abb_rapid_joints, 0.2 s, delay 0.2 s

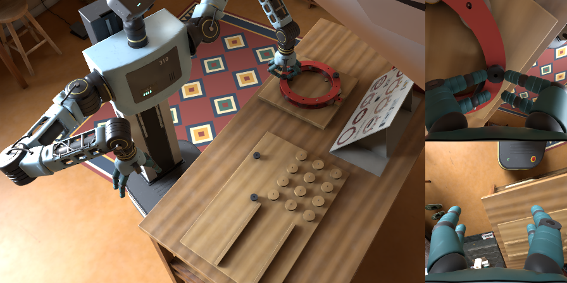R joints 88 72 -69 133 103 -104 -28, 355 -240 214, 0 0 -100, 0 100 0, 112, tips 19 -66 131, 19 66 131, -19 66 131, -19 -66 131. L joints 33 128 -73 126 102 -46 40, 236 503 53, 1 0 -100, -74 -67 -1, 21, tips 19 18 109, 19 -19 110, -19 -16 108, -19 16 108. Torso joints 639. Base. Camera 1030 -386 1248, -49 31 -81, 62 78 -7
T_ROB_R: MoveAbsJ [88.5,71.8,-69.1,132.8,102.5,-104.2,-27.6], vmax, fine, tool0;
T_ROB_R: g_MoveTo 111.7;
T_ROB_R: Set_thumb [18.6,-65.9,131.1];
T_ROB_R: Set_index [18.6,65.7,131.2];
T_ROB_R: Set_middle [-18.6,65.7,131.2];
T_ROB_R: Set_ring [-18.6,-65.7,131.2];
T_ROB_L: MoveAbsJ [33.2,128.4,-72.5,125.8,101.8,-46.3,40.4], vmax, fine, tool0;
T_ROB_L: g_MoveTo 21.3;
T_ROB_L: Set_thumb [18.6,18.2,109.2];
T_ROB_L: Set_index [18.6,-19.4,109.6];
T_ROB_L: Set_middle [-18.6,-15.9,108.0];
T_ROB_L: Set_ring [-18.6,15.7,107.7];
Set_torso [639.4];
Set_base [0.0,0.0,0.0];

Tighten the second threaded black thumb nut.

T_ROB_R: MoveAbsJ [88.5,71.9,-69.1,132.8,102.5,-104.2,-27.6], vmax, fine, tool0;
T_ROB_R: Set_thumb [18.6,-65.8,131.2];
T_ROB_L: MoveAbsJ [37.3,123.8,-71.8,122.6,100.3,-51.8,-25.3], vmax, fine, tool0;
T_ROB_L: g_MoveTo 6.8;
T_ROB_L: Set_thumb [18.6,15.8,107.4];
T_ROB_L: Set_index [18.6,-14.6,106.8];
T_ROB_L: Set_middle [-18.6,-14.4,107.0];
T_ROB_L: Set_ring [-18.6,14.8,107.2];
Set_base [-0.1,-0.1,0.0];
